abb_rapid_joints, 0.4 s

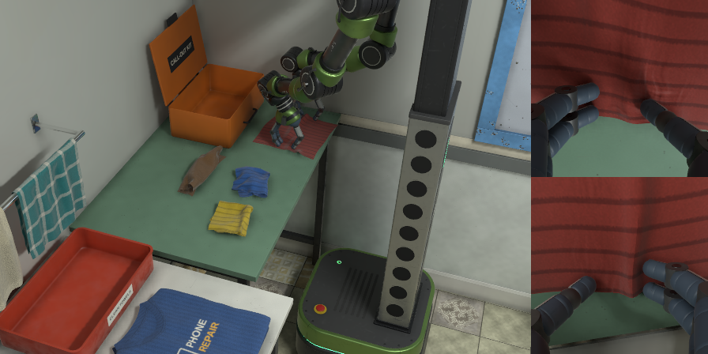R joints 12 -1 76 -6 -114 -6, 362 -296 17, 2 -4 -100, 99 -10 2, 43, tips 0 -31 145, 12 30 146, -12 29 146. L joints -41 22 46 21 -100 33, 377 -85 18, 3 0 -100, -99 10 -3, 38, tips 0 28 145, 12 -27 147, -12 -26 146. Torso joints 799. Base. Camera -241 1843 1401, 27 -75 -60, -94 -35 1
T_ROB_R: MoveAbsJ [12.0,-0.7,76.0,-5.8,-113.6,-5.9], vmax, fine, tool0;
T_ROB_R: g_MoveTo 42.8;
T_ROB_R: Set_thumb [0.0,-30.5,144.9];
T_ROB_R: Set_index [11.5,29.6,146.3];
T_ROB_R: Set_middle [-11.5,29.2,146.2];
T_ROB_L: MoveAbsJ [-41.0,21.7,46.2,21.2,-100.2,32.9], vmax, fine, tool0;
T_ROB_L: g_MoveTo 37.5;
T_ROB_L: Set_thumb [0.0,28.0,144.8];
T_ROB_L: Set_index [11.5,-26.7,146.6];
T_ROB_L: Set_middle [-11.5,-26.5,146.3];
Set_torso [799.2];
Set_base [0.0,0.0,0.0];

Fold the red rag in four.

T_ROB_R: MoveAbsJ [12.0,-0.8,76.0,-5.8,-113.1,-5.9], vmax, fine, tool0;
T_ROB_R: g_MoveTo 14.8;
T_ROB_R: Set_thumb [0.0,-15.6,142.9];
T_ROB_R: Set_index [11.5,15.7,144.1];
T_ROB_R: Set_middle [-11.5,16.5,143.9];
T_ROB_L: MoveAbsJ [-41.0,21.7,46.2,21.1,-100.2,32.8], vmax, fine, tool0;
T_ROB_L: g_MoveTo 36.8;
T_ROB_L: Set_thumb [0.0,27.6,146.0];
T_ROB_L: Set_index [11.5,-26.8,146.5];
T_ROB_L: Set_middle [-11.5,-26.8,146.3];
Set_base [0.0,-0.1,0.0];
